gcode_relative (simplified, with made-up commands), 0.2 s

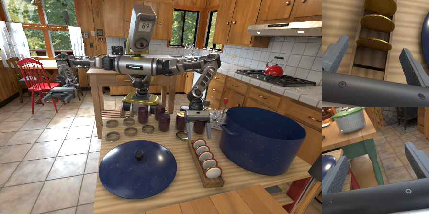R 535 -258 179, 96 29 -4, 29 -96 0, 88. L 524 438 79, 68 18 -71, 25 -97 0, 82. Base. Camera 1146 347 482, -90 -13 -41, -17 98 5

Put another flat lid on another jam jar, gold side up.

T2 G91 G1 X9.1 Y2.6 Z-18.4
